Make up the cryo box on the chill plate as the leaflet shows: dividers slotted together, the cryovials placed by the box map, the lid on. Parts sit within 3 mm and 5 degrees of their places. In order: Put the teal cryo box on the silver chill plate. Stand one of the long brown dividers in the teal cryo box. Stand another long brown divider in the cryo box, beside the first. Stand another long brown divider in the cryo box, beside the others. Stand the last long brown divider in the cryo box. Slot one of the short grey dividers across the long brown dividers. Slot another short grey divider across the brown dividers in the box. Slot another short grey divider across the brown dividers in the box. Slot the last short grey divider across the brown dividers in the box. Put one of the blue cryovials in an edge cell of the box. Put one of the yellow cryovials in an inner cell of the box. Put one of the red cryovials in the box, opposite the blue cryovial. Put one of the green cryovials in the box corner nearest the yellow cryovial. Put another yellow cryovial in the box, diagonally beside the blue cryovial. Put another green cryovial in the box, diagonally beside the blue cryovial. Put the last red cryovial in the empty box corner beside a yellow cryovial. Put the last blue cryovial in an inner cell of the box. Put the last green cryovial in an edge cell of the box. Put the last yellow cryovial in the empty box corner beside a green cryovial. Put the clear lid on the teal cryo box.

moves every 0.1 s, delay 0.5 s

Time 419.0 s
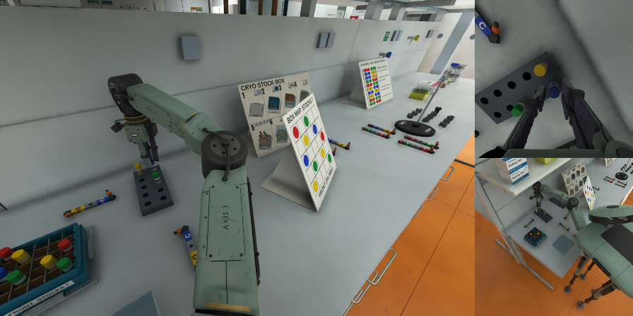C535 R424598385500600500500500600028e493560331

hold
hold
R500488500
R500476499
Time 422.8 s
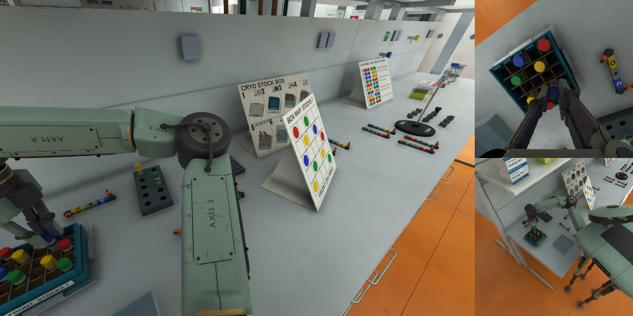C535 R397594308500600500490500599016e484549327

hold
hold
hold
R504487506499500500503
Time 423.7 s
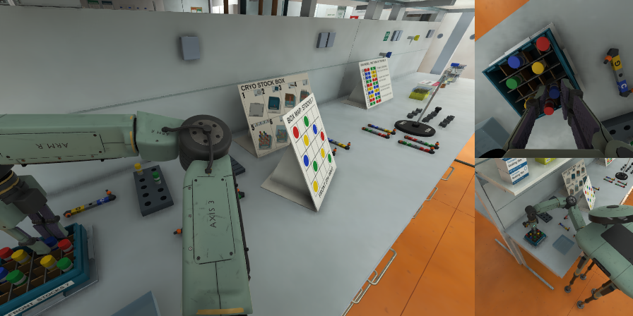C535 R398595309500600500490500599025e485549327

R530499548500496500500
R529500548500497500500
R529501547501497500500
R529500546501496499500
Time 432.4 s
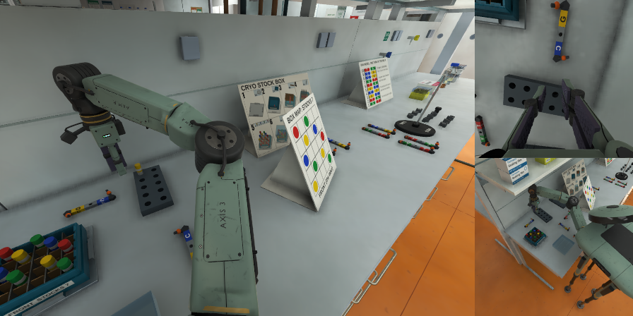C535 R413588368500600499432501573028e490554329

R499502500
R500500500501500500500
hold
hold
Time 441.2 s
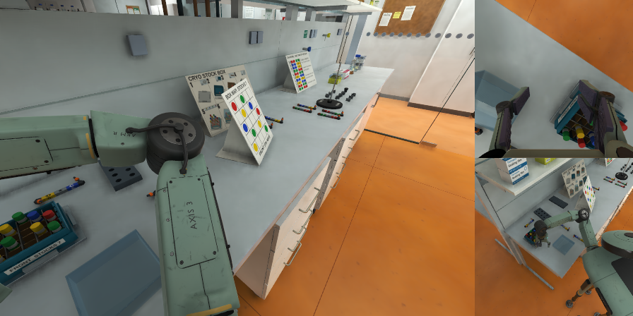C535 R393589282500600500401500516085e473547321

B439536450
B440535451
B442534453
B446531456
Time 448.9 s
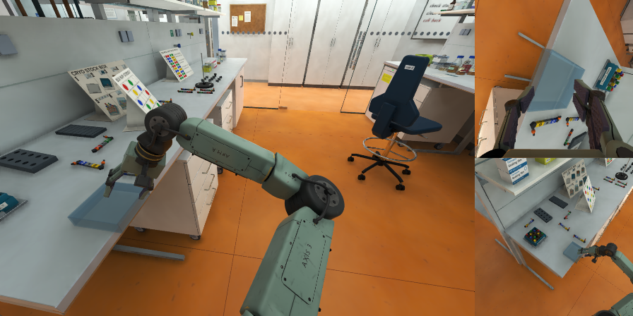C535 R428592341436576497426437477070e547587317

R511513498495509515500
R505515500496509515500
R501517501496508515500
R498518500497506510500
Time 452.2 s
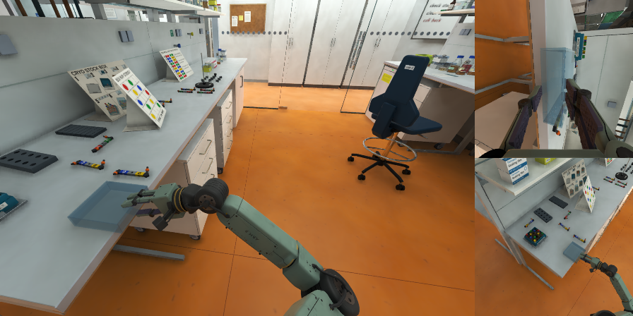C535 R428609341407534515466406505042e553632293

R499469500
R493463499
R484462498
R470469497
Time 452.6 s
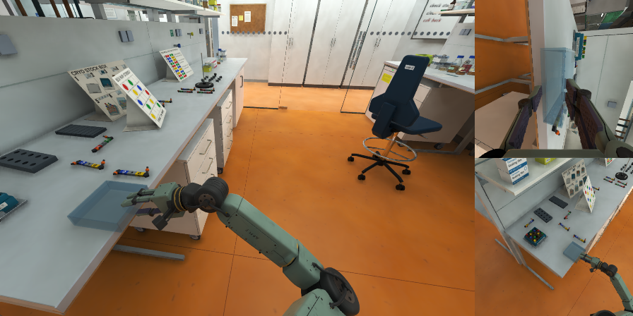C535 R428606341407535515465406505042e554629294

R459481496500501501500
R454491495
R454497495
R452499495
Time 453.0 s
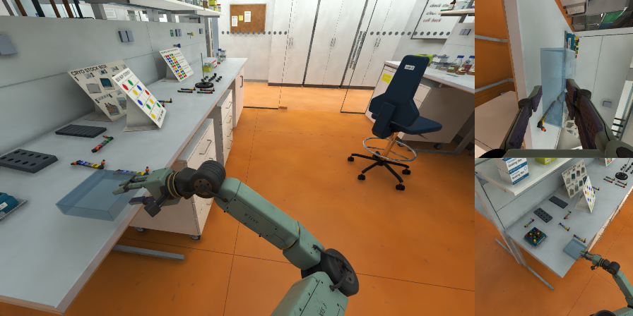C535 R425592341408535514465406505042e552618304

R452500495
R452500495
R453500495
R452501495
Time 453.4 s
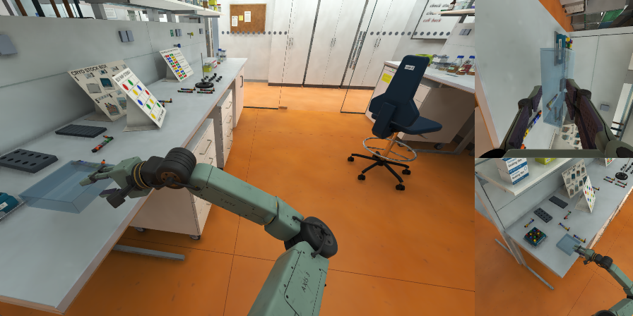C535 R406586339408535515465406506042e541609317

R453501495
R453501495
R454501495
R453501495
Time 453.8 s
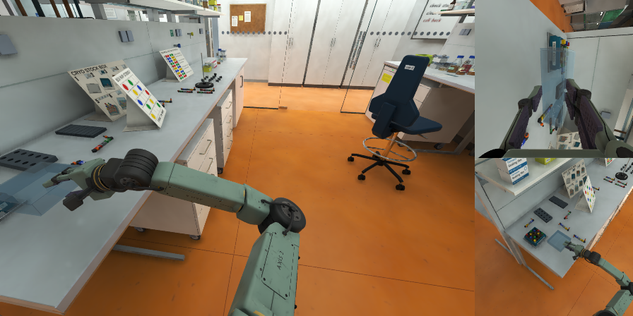C535 R385586337408535515465406506042e523604327

R453501496
R452501496
R453501495
R457503496
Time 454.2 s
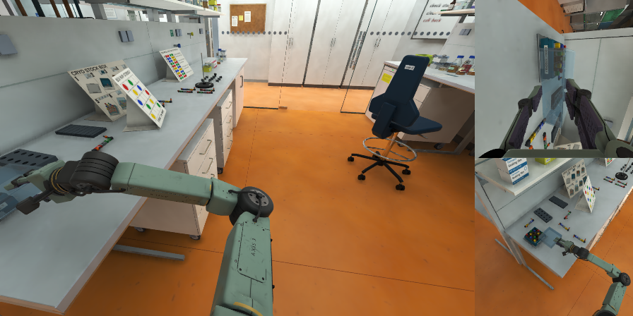C535 R365586335408535515465406506042e504600333

R462504497
R472505498
R482507499
R491507500
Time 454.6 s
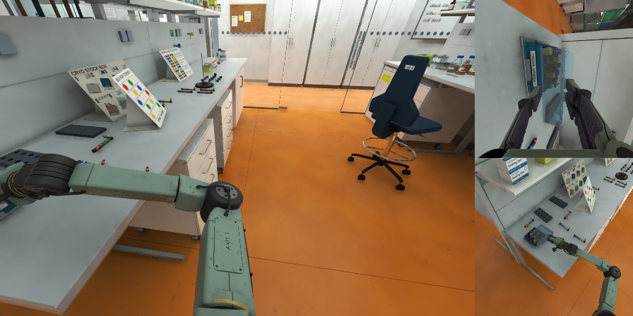C535 R344586333408535515465406506042e485597333

R497506500
hold
hold
hold
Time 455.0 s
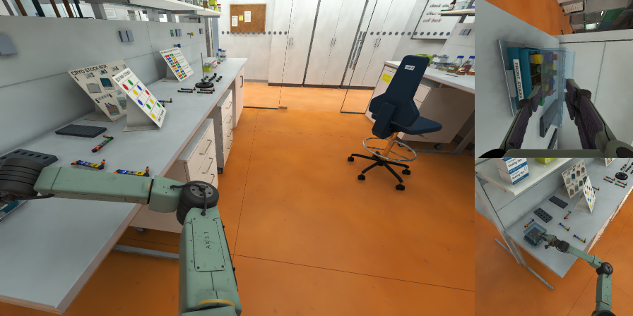C535 R332588332408535515466406506042e473596332

R500501500
R501503500500500501500
R501505499
R500505499
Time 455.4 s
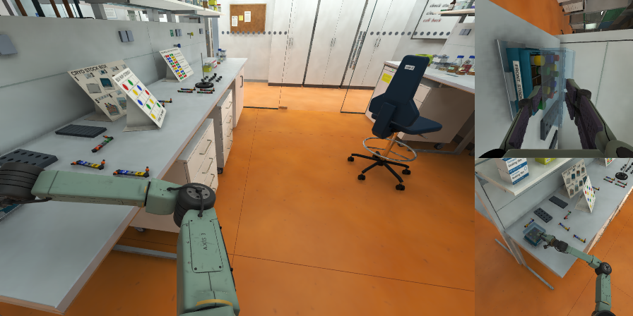C535 R331589332408535515466406506042e473597331

R500505499
R500505500
R500505500
R500505500
R500505500
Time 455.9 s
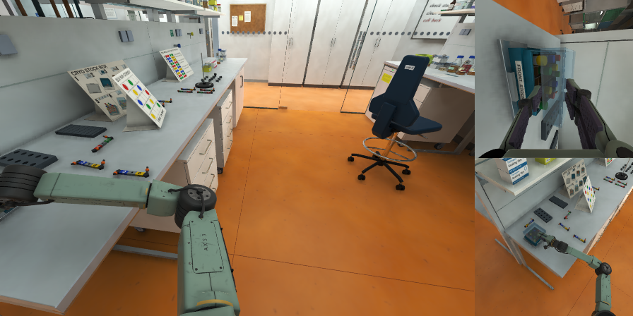C535 R331591331407534515466406506042e473598331

R500505500
R501505500
R501505500
R500505500
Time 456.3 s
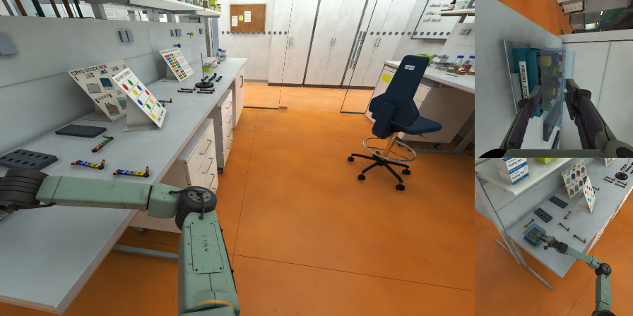C535 R331594331407534515466406506042e473600331

R500505500
R500505500
R500505500
R500504500
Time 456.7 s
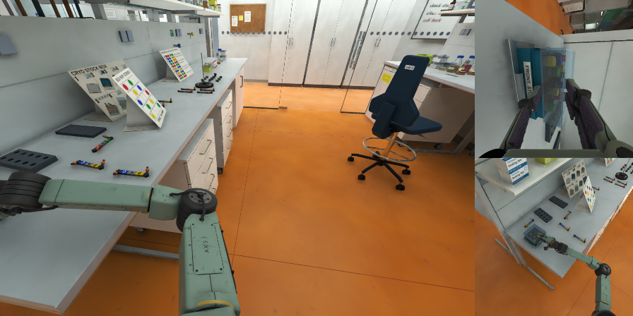C535 R331596331407534515466406506042e474601331

hold
hold
R500502500500500499516
R501500500
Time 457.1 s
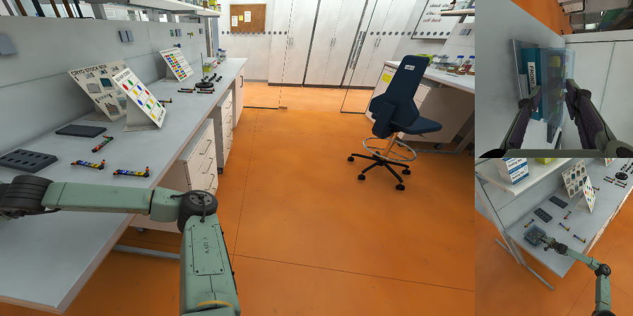C535 R331598331407534515467406506042e474603331

R503499500
R506497499
R510496499
R511494498500500500460
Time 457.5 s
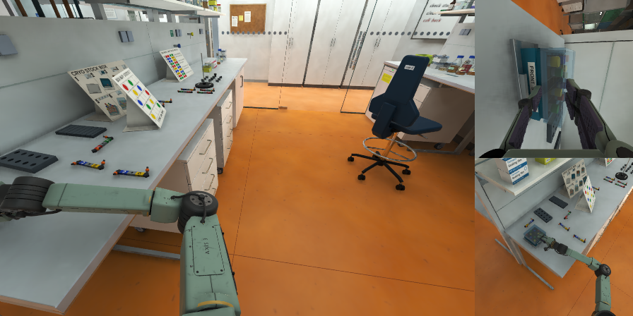C535 R331598331407534515467406505044e474603331

R509485498500500500460
R506475499500500499460
R504469499500500497460
R501470499499500495460
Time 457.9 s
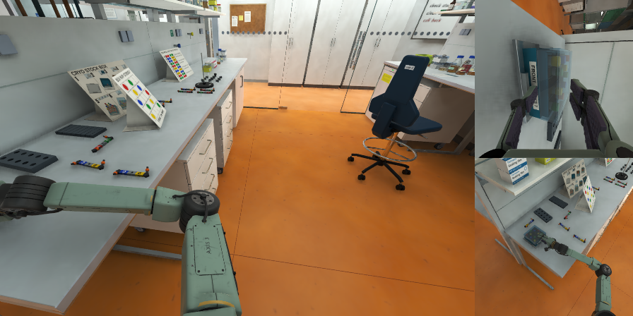C535 R333597331407534516466406505058e476603331

R489477502499500494464
R476488504499500493500
R468497505499500493500
R468502505499500493500
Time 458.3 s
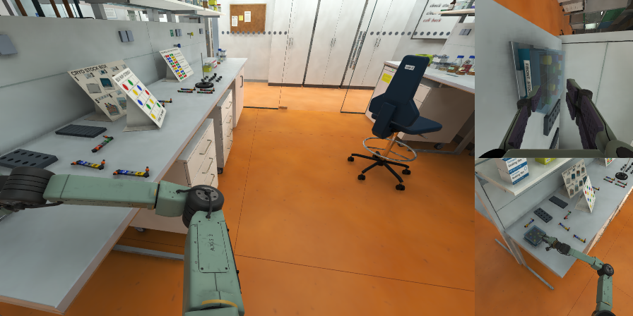C535 R337588330408536516465407505036e477596332

R468505505499500493500
R470509505499500493500
R475514505499501494500
R482517504499501495500
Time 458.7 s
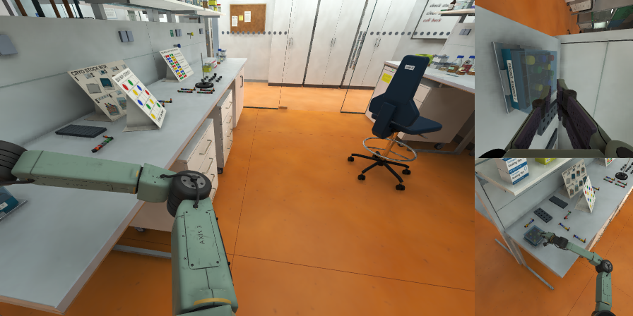C535 R328581332412545515456411507001e467585331

R491516502500500496500
R498513500500500497500
R500508500
hold
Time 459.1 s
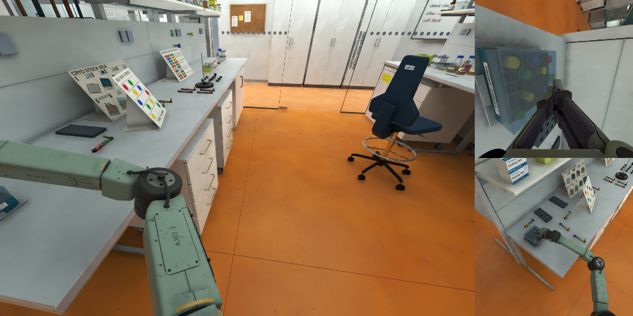C535 R315585334417554514447416509000e452580325

hold
hold
hold
R500502500
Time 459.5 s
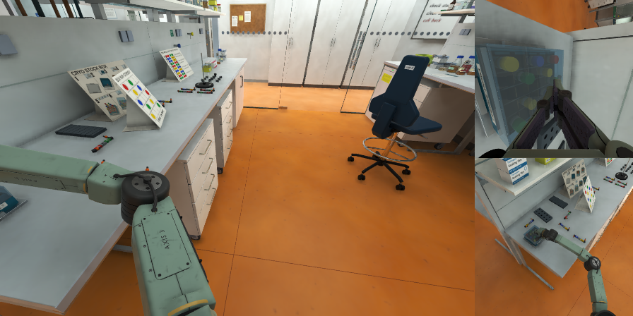C535 R313590334420558513443418509000e449580323

R500504500
R501506500
R501506500
R500506500
R500506500
R500507500
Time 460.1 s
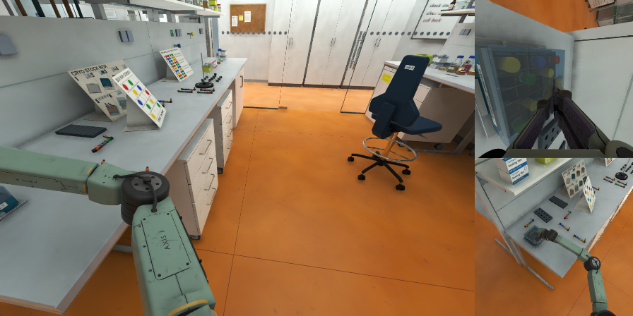C535 R313591334420558513443418509000e449581323

R500501500500500500500
hold
hold
hold
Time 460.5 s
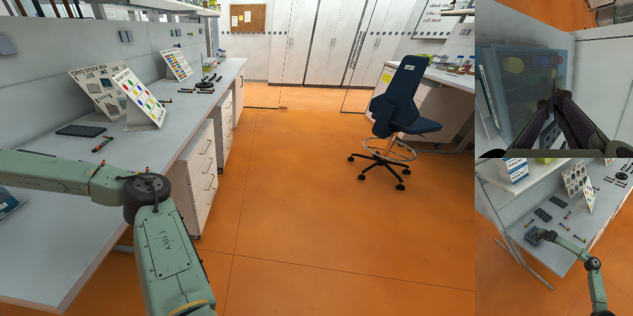C535 R313592334419557514444418509000e450582323

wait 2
R501486500500500499540
R504472500499500499540
R519465497500500500540
R535469495500500500540
R545475494500500500540
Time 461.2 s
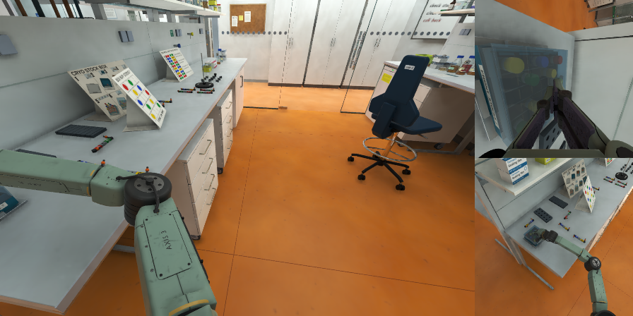C535 R313592334419557514444418509000e450582323

R548482492500500499540
R542488493500500499540
R533492495499499500536
R518496497499499500500
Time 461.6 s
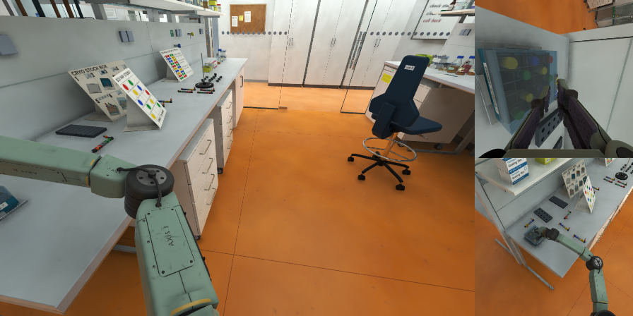C535 R321580333419557514443418509021e456575326

hold
R500500499500500499500
hold
hold
